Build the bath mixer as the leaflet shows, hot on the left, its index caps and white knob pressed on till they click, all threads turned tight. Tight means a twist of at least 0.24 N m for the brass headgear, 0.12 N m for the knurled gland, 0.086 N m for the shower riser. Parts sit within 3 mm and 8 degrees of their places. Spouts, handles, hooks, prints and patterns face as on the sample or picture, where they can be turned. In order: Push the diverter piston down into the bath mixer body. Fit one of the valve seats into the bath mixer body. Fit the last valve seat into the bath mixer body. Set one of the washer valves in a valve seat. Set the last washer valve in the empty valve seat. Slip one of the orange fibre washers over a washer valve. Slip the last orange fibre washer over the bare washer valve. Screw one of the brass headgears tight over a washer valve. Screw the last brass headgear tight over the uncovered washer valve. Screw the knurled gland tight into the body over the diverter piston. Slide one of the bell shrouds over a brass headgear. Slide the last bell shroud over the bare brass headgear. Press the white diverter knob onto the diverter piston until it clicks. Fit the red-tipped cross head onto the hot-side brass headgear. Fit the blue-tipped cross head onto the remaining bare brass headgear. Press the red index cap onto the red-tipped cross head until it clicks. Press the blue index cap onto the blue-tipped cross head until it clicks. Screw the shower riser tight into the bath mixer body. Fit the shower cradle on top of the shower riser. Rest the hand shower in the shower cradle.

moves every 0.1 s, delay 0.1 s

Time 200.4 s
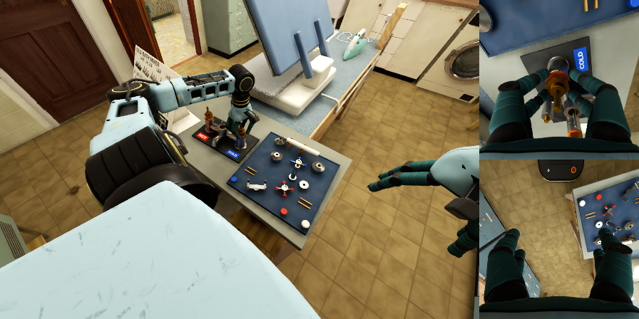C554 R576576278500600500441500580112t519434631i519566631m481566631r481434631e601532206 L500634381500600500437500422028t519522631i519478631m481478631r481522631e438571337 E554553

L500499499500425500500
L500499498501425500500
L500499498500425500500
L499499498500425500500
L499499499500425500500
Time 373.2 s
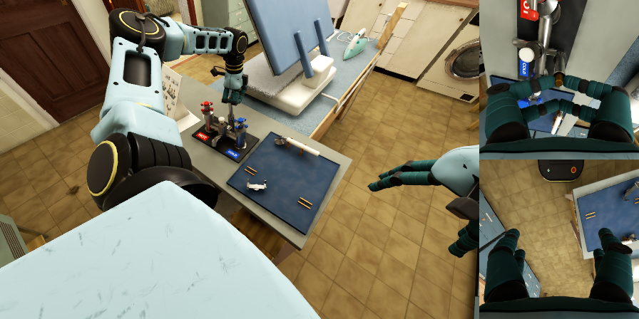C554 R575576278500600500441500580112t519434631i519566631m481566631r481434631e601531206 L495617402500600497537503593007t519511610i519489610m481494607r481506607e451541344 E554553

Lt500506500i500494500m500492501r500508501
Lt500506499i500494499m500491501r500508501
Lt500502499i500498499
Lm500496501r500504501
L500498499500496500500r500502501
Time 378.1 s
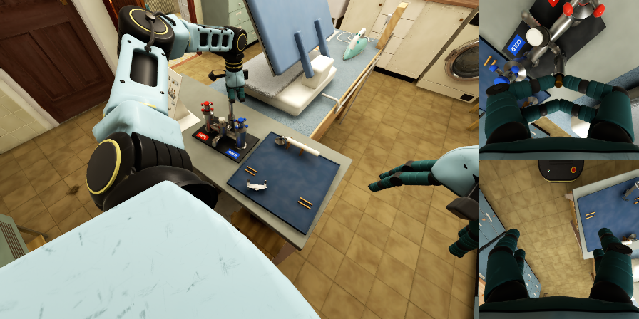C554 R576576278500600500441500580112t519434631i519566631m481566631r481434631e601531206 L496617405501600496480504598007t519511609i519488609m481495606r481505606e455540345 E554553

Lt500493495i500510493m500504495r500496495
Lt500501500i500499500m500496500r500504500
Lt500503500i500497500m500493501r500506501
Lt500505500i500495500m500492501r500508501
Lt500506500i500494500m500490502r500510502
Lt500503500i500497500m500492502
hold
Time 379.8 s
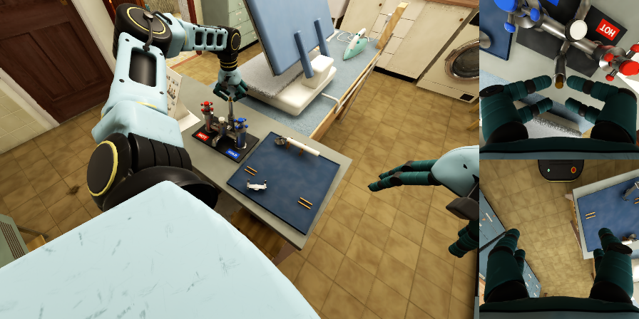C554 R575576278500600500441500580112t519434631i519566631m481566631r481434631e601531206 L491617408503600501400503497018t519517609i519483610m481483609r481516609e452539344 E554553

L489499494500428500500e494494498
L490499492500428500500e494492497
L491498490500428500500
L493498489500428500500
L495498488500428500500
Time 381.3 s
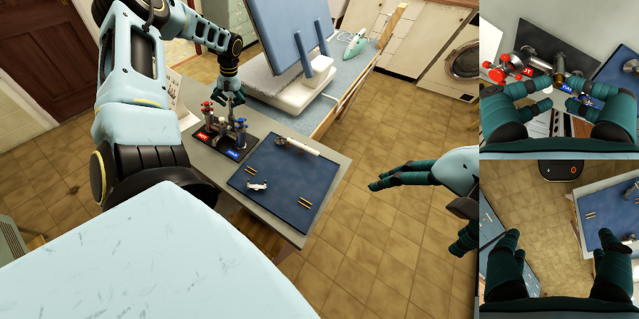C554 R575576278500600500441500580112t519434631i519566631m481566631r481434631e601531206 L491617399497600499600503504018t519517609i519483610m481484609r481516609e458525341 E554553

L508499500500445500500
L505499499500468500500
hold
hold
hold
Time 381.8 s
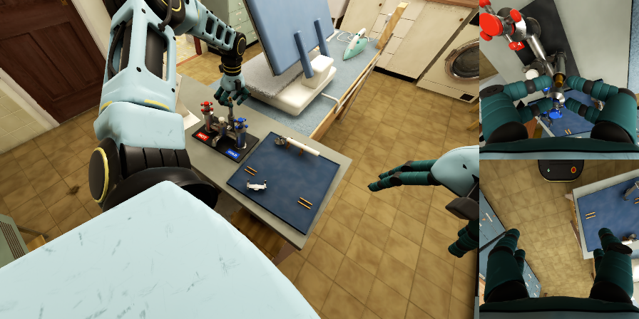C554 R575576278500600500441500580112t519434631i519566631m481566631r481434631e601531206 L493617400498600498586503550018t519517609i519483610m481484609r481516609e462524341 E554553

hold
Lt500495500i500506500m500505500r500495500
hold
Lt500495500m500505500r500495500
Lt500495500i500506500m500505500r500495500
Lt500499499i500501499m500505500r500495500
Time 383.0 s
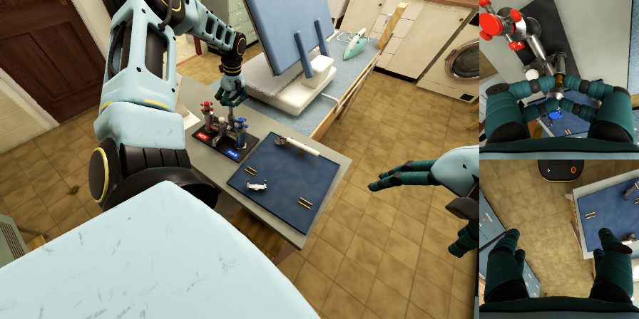C554 R575576278500600500441500580112t519434631i519566631m481566631r481434631e601531206 L493617400498600498586503550007t519512609i519489609m481493609r481507609e462524341 E554553

L495499497500527500500m500508494
L492499497500549500500
L489499497500564500500e482507500
L488499499500569500500e481508499
L489499502500571500500e481510499
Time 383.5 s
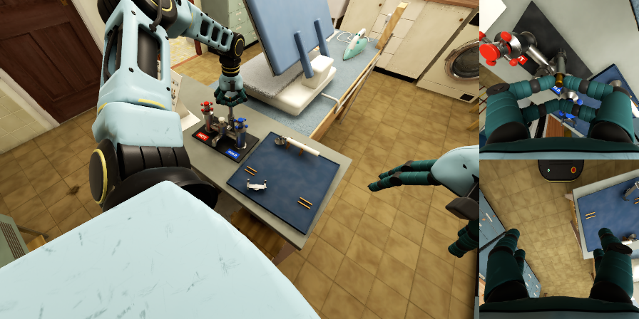C554 R575576278500600500441500580112t519434631i519566631m481566631r481434631e601531206 L490617399497600499600503497007t519512609i519489609m481495607r481505607e456526341 E554553

L490499504500571500500e482512500
L491499506500571499500e484514501
L493499507500571499500e487514501
L495499508501572500500
L497499509501572500500
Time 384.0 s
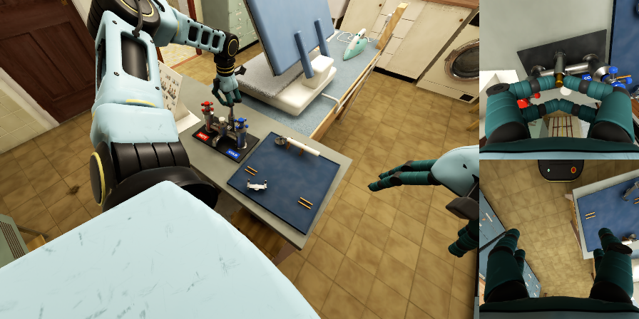C554 R576576278500600500441500580112t519434631i519566631m481566631r481434631e601531206 L487617402498600502549502413007t519512609i519489609m481495607r481505607e449532341 E554553

L500499510501572500500
L502499509500571500500
L505499508500571500500
L507499507500571500500
L508499506501571500500
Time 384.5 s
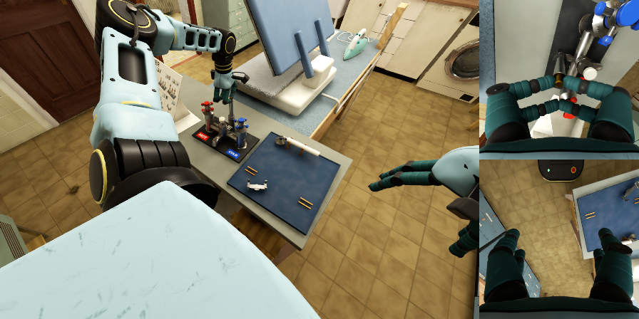C554 R576576278500600500441500580112t519434631i519566631m481566631r481434631e601531205 L487617406501600502449503414007t519512609i519489609m481495607r481505607e449537342 E554553

L510499504501572500500
L511499501501572500500
L512499499500572500500
L512499497500571500500
L511499494500571500500
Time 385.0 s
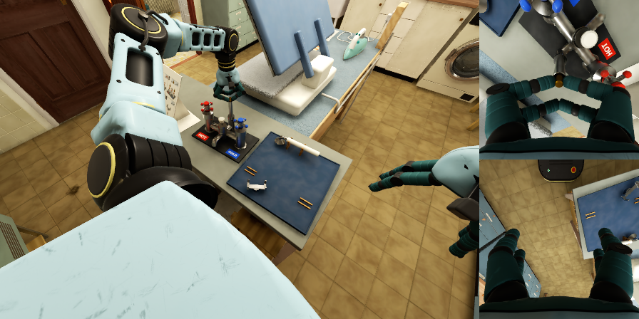C554 R576576277500600500441500580112t519434631i519566631m481566631r481434631e601531205 L490617409503600501400503491007t519512609i519489609m481495607r481505607e452539344 E554553

L510499492500571500500
L509499490500572500500
L507499488500572500500
L505499487500572499500
L502499486500571499500
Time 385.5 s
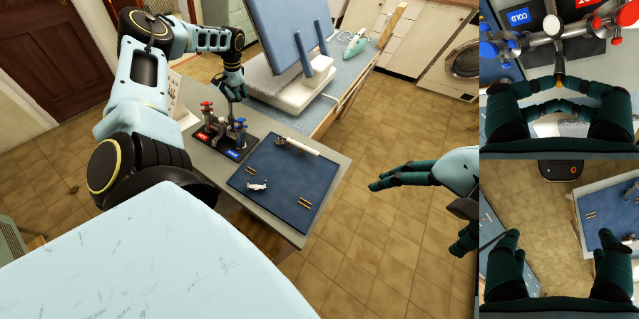C554 R575576277500600500441500580112t519434631i519566631m481566631r481434631e600531205 L495617406502600498451503587007t519512609i519489609m481495607r481505607e453541344 E554553

L500499487500564500500
L499499491500544500500
hold
hold
hold
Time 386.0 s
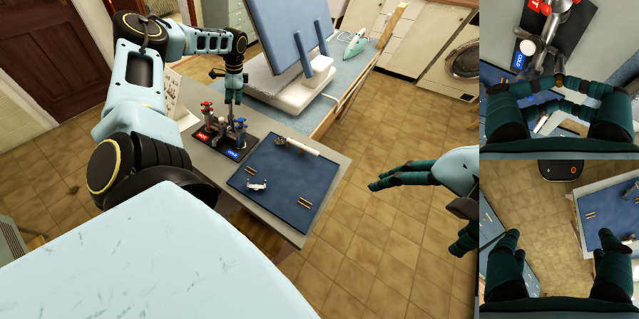C554 R575576278500600500441500580112t519434631i519566631m481566631r481434631e600531206 L495617403500600497517503599007t519512609i519489609m481495607r481505607e451542344 E554553

hold
L499499498500500500500
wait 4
Lt500496497i500506496m500504497r500496497
Lt500499500i500499500m500499500r500500499
Lt500502500i500498500m500497500r500503500
Lt500505500i500495500m500495500r500505500
Lt500506500i500494500m500492501r500509501
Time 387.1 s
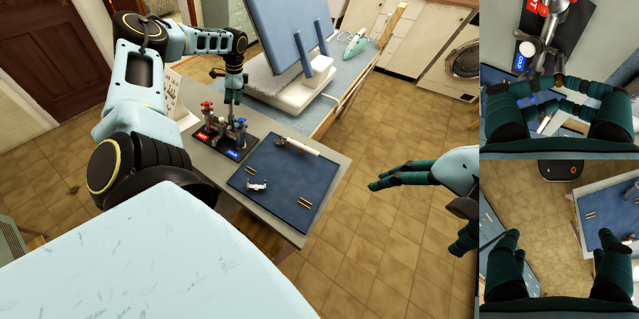C554 R575576278500600500441500580112t519434631i519566631m481566631r481434631e600531206 L495617403500600497519503598009t519512609i519487610m481492607r481507607e452542344 E554553

Lt500504500i500497500m500492501
Lt500501500
Lm500497501r500503501
L500499500500487500500t500499500
L499499504500465500500e509495501
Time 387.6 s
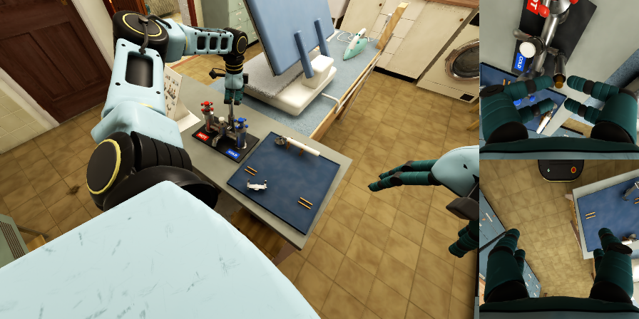C554 R576576278500600500441500580112t519434631i519566631m481566631r481434631e601531206 L495617403500600497518503598017t519517609i519484610m481484608r481515608e452541344 E554553

L498499507500445500500e513492502
L497498509500434500500e511494501
L495498508500431500500e508496501
L493498507500430500500
L491498506500429500500
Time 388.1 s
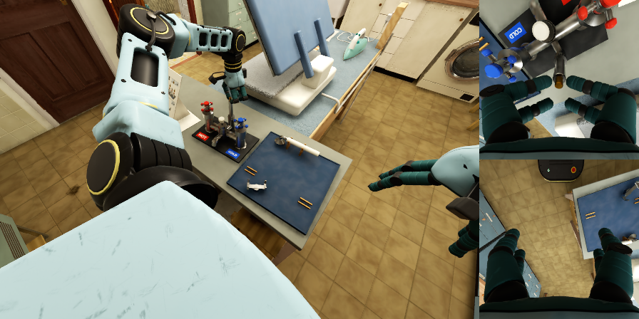C554 R575576278500600500441500580112t519434631i519566631m481566631r481434631e601531206 L494617406502600498441503580016t519516609i519484610m481484609r481516609e455539345 E554553

L490498504500429500500
L489499501500429500500
L488499499500429501500
L488499497500429500500
L489499495500429500500
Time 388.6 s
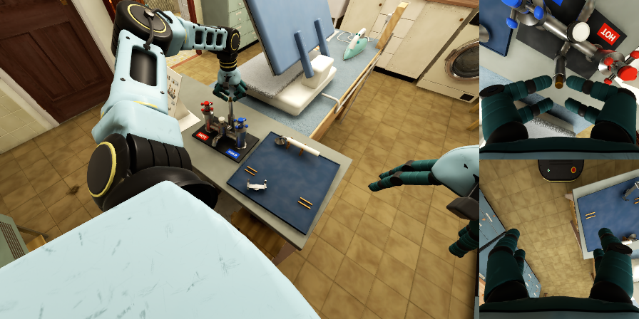C554 R575576278500600500441500580112t519434631i519566631m481566631r481434631e601531206 L491617408503600501400503500016t519516609i519484610m481484609r481516609e453538344 E554553

L490499492500430500500
L491499491500430500500
L493499489500429500500
L495499488500429500500
L497498487500429500500e502486497
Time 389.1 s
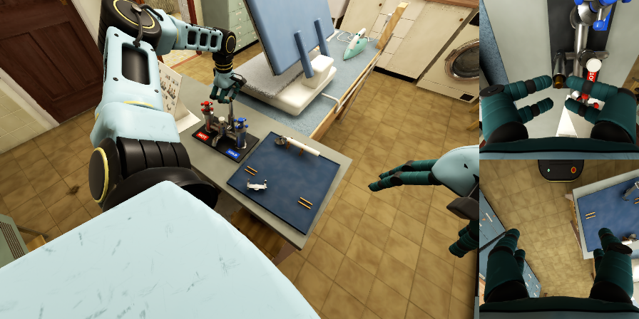C554 R576576278500600500441500580112t519434631i519566631m481566631r481434631e601531206 L487617406501600503457503410016t519516609i519484610m481484609r481516609e449535342 E554553

L499498487500429500500
L501498487500429500500
L503498488500429500500
L505499488499429500500e516486500
L507499490499429500500
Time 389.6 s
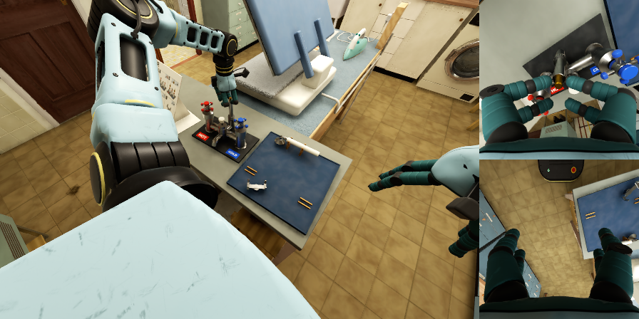C554 R576576278500600500441500580112t519434631i519566631m481566631r481434631e601531206 L487617401498600502556503417016t519516609i519484610m481484609r481516609e451529341 E554553

L509499492500429500500
L510499494500429500500
L511499496500429500500e525492501
L511499499500429500500e527494501
L509498500500442500500
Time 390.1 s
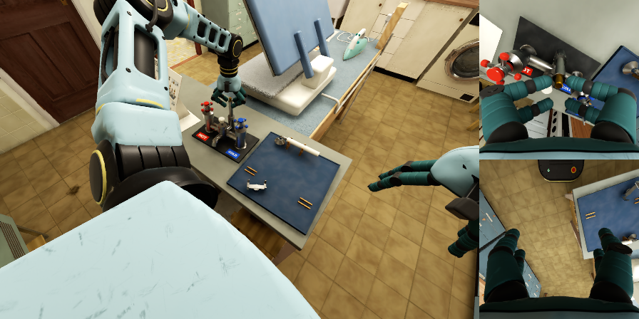C554 R575576278500600500441500580112t519434631i519566631m481566631r481434631e601532206 L491618399497600499600503506016t519516609i519484610m481484609r481516609e461524341 E554553

L505498500500464500500
hold
L500499498
hold
hold
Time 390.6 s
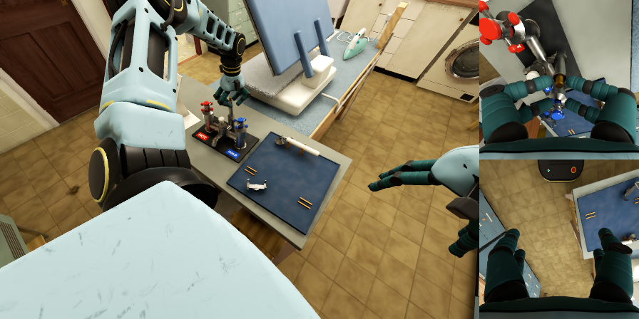C554 R575576278500600500441500580112t519434631i519566631m481566631r481434631e601531206 L493617400498600498589503546016t519516609i519484610m481484609r481516609e463524341 E554553

Lt500495500i500505499m500505500r500495500
hold
Lt500495500i500505500
Lt500495500i500505500m500505500r500495500
Lt500501500i500500501m500505500r500495500
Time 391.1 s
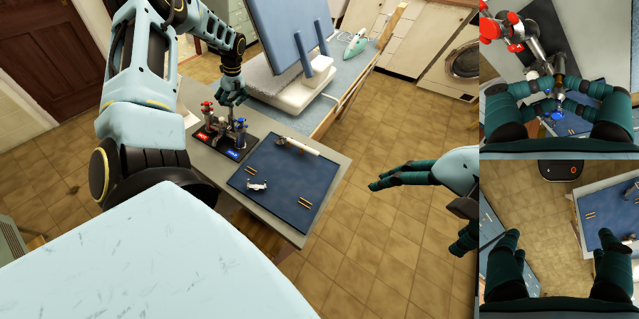C554 R575576278500600500441500580112t519434631i519566631m481566631r481434631e601531206 L493617400498600498589503546007t519511610i519488609m481489609r481511609e463524341 E554553

Lt500501499r500495500
Lt500501499i500499499m500505500r500495500
Lt500497499i500503498m500501499r500499499
Lt500496498i500506496m500502497r500498497
Lm500502497
L499499498500503500500t500496498i500505497
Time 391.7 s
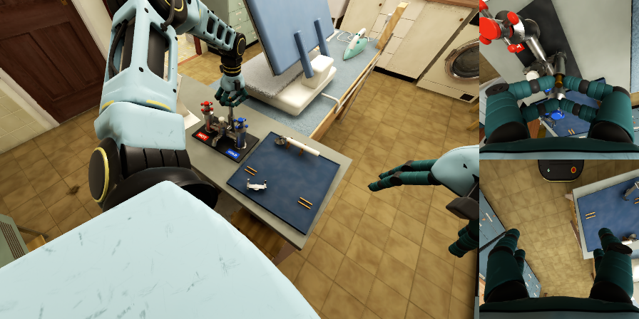C554 R575576278500600500441500580112t519434631i519566631m481566631r481434631e601531206 L493617400498600498589503546007t519511609i519488609m481493608r481507608e463524341 E554553

L496499497500522500500i500506497m500503498r500497498
L492499497500544500500i500506496
L489499497501561500500t500495497i500507496m500504498r500496498e481506500
L488499499501568500500e480507500
L489499501500570500500t500494496i500508495m500505497r500495497e481510500
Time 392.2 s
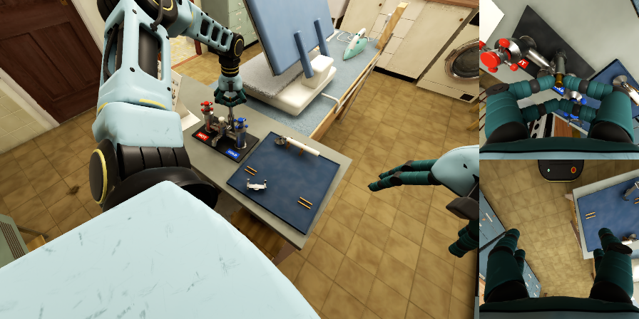C554 R575576278500600500441500580112t519434631i519566631m481566631r481434631e601531206 L490617399497600500599503488007t519511609i519489609m481494607r481506607e457525341 E554553

L490499503500570500500i500509494m500505496r500495496e482512501
L491499505500570500500e483514501
L492499507500571500500t500493495i500510493m500506495r500494495e486515502
L494499508500571500500e490516503
L497499509500571500500t500492495i500512492m500507495r500493495e493516503
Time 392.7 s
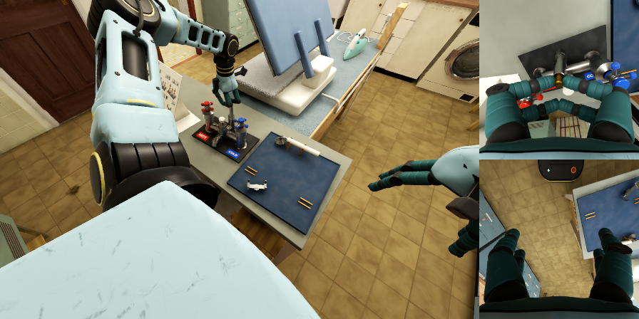C554 R576576278500600500441500580112t519434631i519566631m481566631r481434631e601532206 L487617402498600502540503409007t519511609i519488609m481494607r481506607e450531341 E554553

L499499509500570500500e497516504
L501499509501570500500e500513504
L504499509501570500500
L506500508500570500500
L508500506500571500500
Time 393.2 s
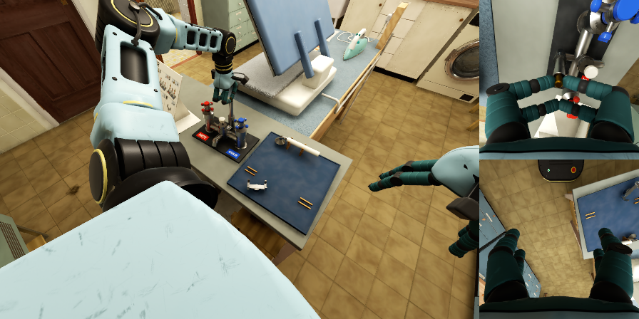C554 R576576278500600500441500580112t519434631i519566631m481566631r481434631e601532206 L487617407501600503443503418007t519511610i519488610m481494607r481505607e450536343 E554553

L509500505500571500500
L510500502500571500500
L511500500501571500500t500492494i500512491m500508495
L511500498501570499500
L511499495500570499500
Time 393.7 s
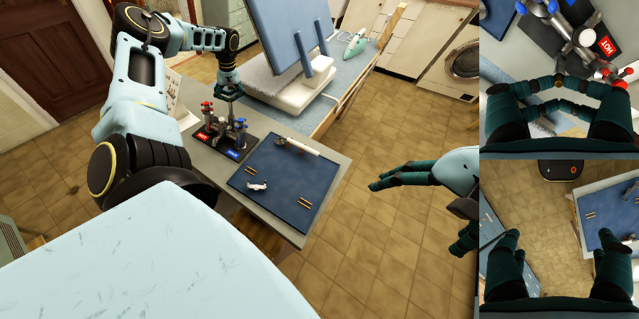C554 R576576278500600500441500580112t519434631i519566631m481566631r481434631e601531205 L491618409503600500400503507006t519511610i519488610m481495607r481506607e453539344 E554553

L510499493500570500500
L509500491500571500500
L508500489501571500500
L506500488500571500500
L503500487500571500500
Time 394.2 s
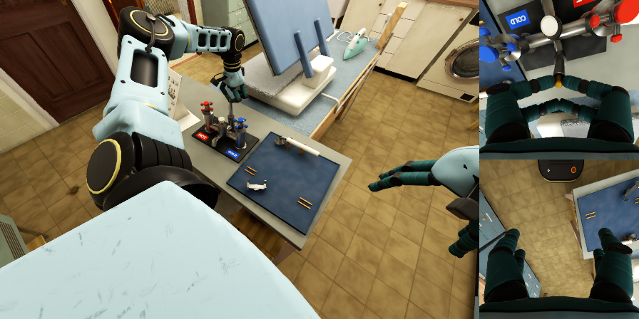C554 R575576278500600500441500580112t519434631i519566631m481566631r481434631e601531206 L495618406502600498455503589006t519511610i519489610m481495607r481506607e454541345 E554553

L501500487500567500500
L500499490500548499500
hold
hold
hold
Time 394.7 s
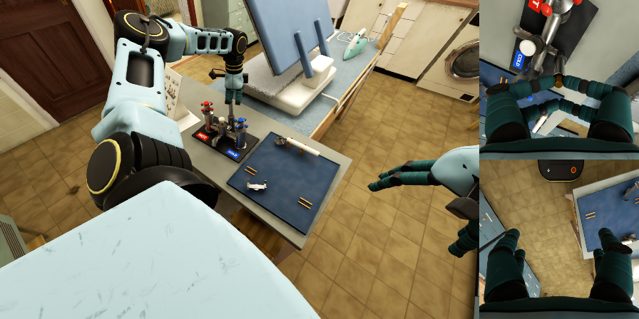C554 R575576278500600500441500580112t519434631i519566631m481566631r481434631e601531206 L495618403500600497515503599007t519511610i519488610m481495607r481506607e452541344 E554553

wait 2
Lt500496497i500507496m500504497r500496497
Lt500501500i500500499m500499500r500499500
Lt500502500i500498500m500498500r500502500
Lt500505500i500495500m500496500r500504500
Lt500508500i500492500m500491500r500510500
Lt500505500i500494500m500491501r500509501
Li500497500m500492501
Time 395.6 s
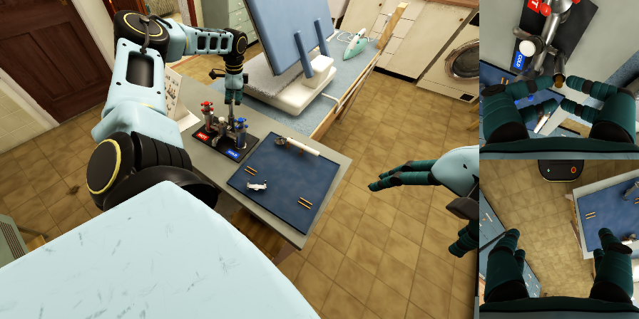C554 R575576278500600500441500580112t519434631i519566631m481566631r481434631e601531206 L495618403500600497515503599020t519518610i519482610m481487608r481513608e452541344 E554553

Lr500504501
Li500501499
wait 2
L499494498
L499488498
L500481498
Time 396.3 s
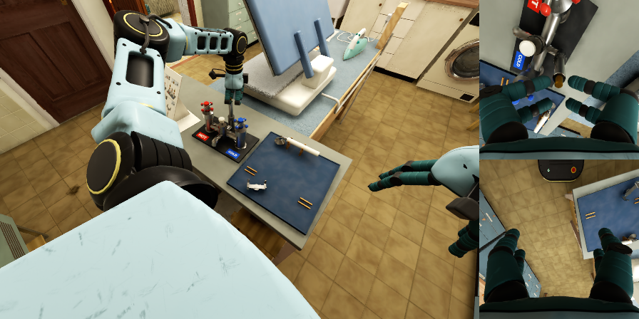C554 R575576278500600500441500580112t519434631i519566631m481566631r481434631e601531206 L495617403500600497515503599020t519518610i519482609m481483609r481517609e452541344 E554553

L500478498
L500477498
L499479498
L499486498
hold
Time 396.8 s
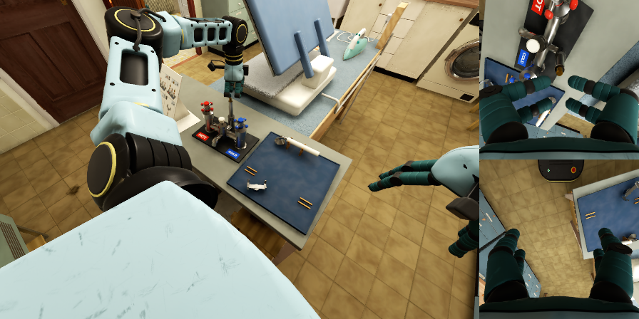C554 R576576278500600500441500580112t519434631i519566631m481566631r481434631e601531206 L495609403501600497515503599020t519518610i519482609m481483609r481517609e450539344 E554553

hold
L500498498
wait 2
Lt500501502i500499503m500498503r500502503
Lt500511512i500489513m500488513r500512513
Lt500527521i500471522m500470522r500530522
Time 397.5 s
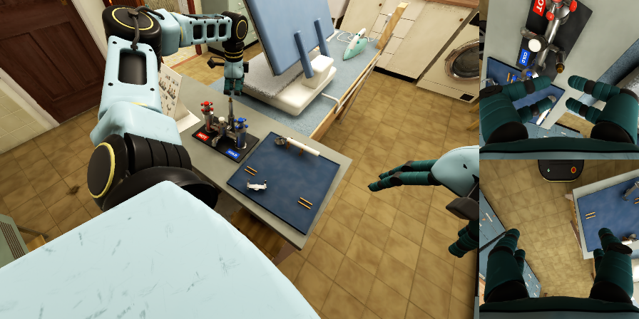C554 R575576278500600500441500580112t519434631i519566631m481566631r481434631e601531206 L495608403501600497515503599021t519519611i519482610m481482610r481518610e450539343 E554553

Lt500538519i500459519m500459519r500542519
Lt500537510i500462511m500463511r500538511
Lt500523502i500477503m500477503r500523503
Lt500511499i500488499m500488499r500512499
Li500495499m500495499
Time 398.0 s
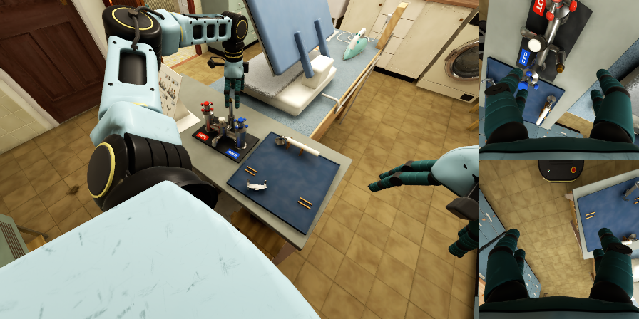C554 R575576278500600500441500580112t519434631i519566631m481566631r481434631e601531206 L495608403501600497515503599111t519564632i519438632m481438632r481563632e450539343 E554553

hold
L500496496500499500500t500488500i500512500m500512500r500488500
L501491493500497500500i500512500
L504489485500491500500t500489500i500512500m500512500r500488500
L508490475501484500500t500490499i500510499m500511499r500489499
L512494464501476500500t500497501i500505501m500505501r500495501
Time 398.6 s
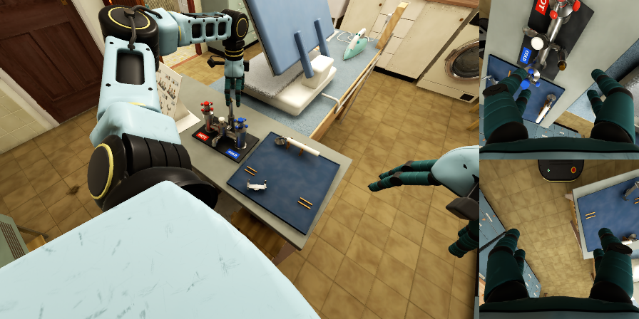C554 R575576278500600500441500580112t519434631i519566631m481566631r481434631e601531206 L496605400501600497509503600091t519554631i519447631m481447631r481553631e447539342 E554553

L515499454500470500500t500488501i500518501m500518501r500482501
L516503448500466500500t500497500i500504500m500504500r500496500
L517507445500463500500t500488499i500517499m500518499r500483499
L517509444500462501500t500502499i500496499m500495499r500505499
L516512443499462500500i500495499r500505499
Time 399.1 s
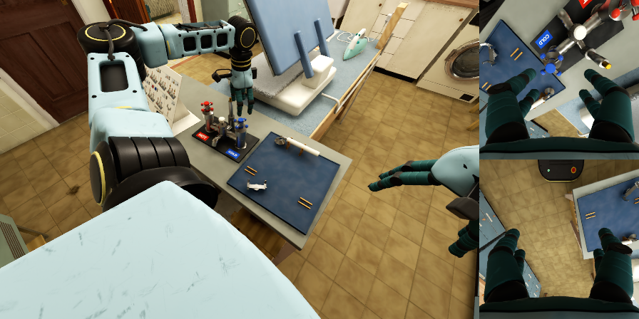C554 R576576278500600500441500580112t519434631i519566631m481566631r481434631e601531206 L503606382501600499464501593064t519542631i519461632m481462632r481538632e438546340 E554553

L515515443499463500500
L514517443499463500500t500502500
L513520443499463500500
L512524444499464500500
L512528445499465500500
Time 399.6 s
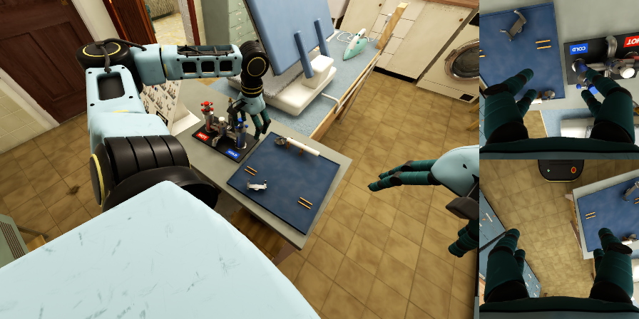C554 R576576278500600500441500580112t519434631i519566631m481566631r481434631e601531206 L510613359501600501421500561076t519546631i519454631m481454631r481545631e436551339 E554553

L511532447499466500500
L510537450499469500500
L509542455498472500500
L507544463498477500500
L504543472498484500500
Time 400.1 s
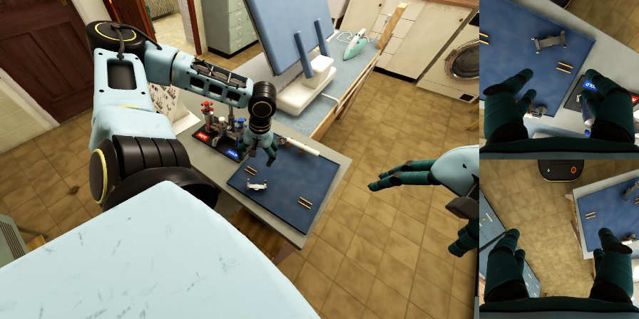C554 R576576278500600500441500580112t519434631i519566631m481566631r481434631e601531206 L515628339500600501402500520076t519546631i519454631m481454631r481546631e447540343 E554553

L502537481499490500500
L501530489e530495506
L500520494e524495503
L500511496500499499500e513496502
Le505498501
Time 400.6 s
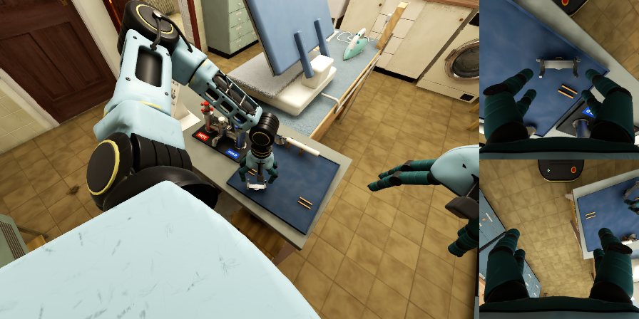C554 R575576278500600500441500580112t519434631i519566631m481566631r481434631e600531206 L515641333499600500400499508076t519546631i519454631m481454631r481546631e458538345 E554553

hold
hold
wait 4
L499499499
L499499500
L500500500
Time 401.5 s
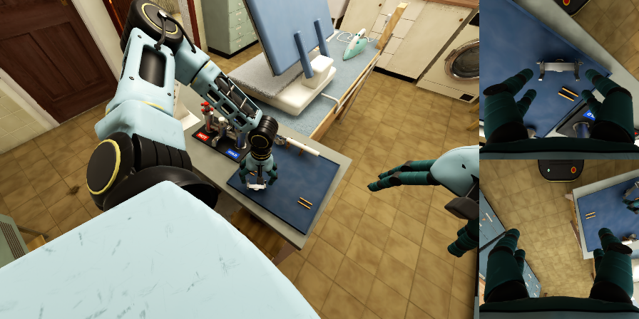C554 R575576278500600500441500580112t519434631i519566631m481566631r481434631e601532206 L515642333500600500400500507076t519546631i519454631m481454631r481546631e458538345 E554553

hold
hold
hold
L500505499
L500510499
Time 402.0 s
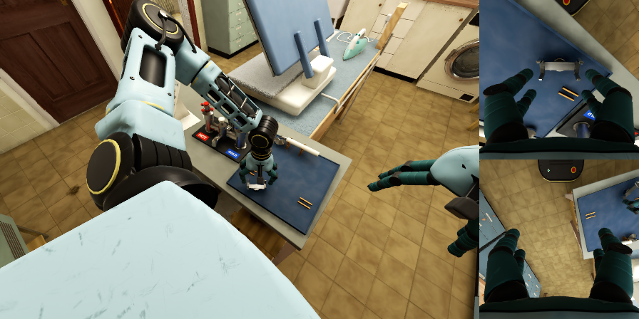C554 R575576278500600500441500580112t519434631i519566631m481566631r481434631e601532206 L516643333500600500400500507076t519546631i519454631m481454631r481546631e458538345 E554553

L500515499
L500516499e517501502
L500514499500501500500e519498501
L500511499e516496501
L499506498e511497500
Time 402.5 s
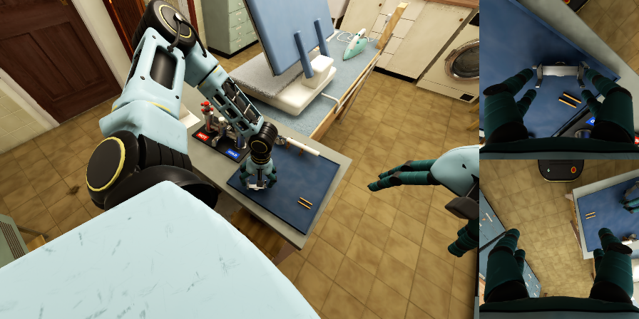C554 R575576278500600500441500580112t519434631i519566631m481566631r481434631e600531206 L516649333500600500400500508076t519546631i519454631m481454631r481546631e465538346 E554553

hold
hold
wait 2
Lt500496500i500506500m500505500r500494500
hold
Lt500496500
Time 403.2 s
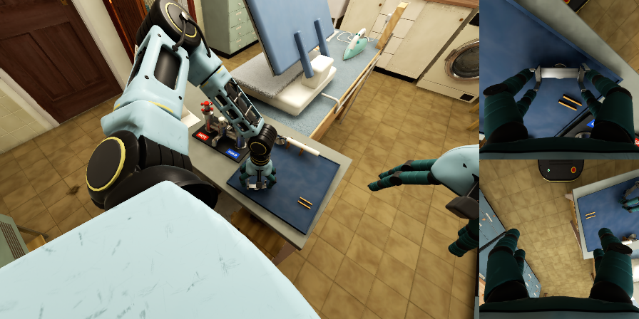C554 R575576278500600500441500580112t519434631i519566631m481566631r481434631e600531206 L516650333500600500400500508072t519544631i519456631m481456631r481544631e466538346 E554553

Lt500495500i500505500m500505500r500495500
Li500505500m500505500r500495500
Lt500501500i500501500m500505500r500495500
Lm500505500r500495500
Lt500501500m500505500r500495500
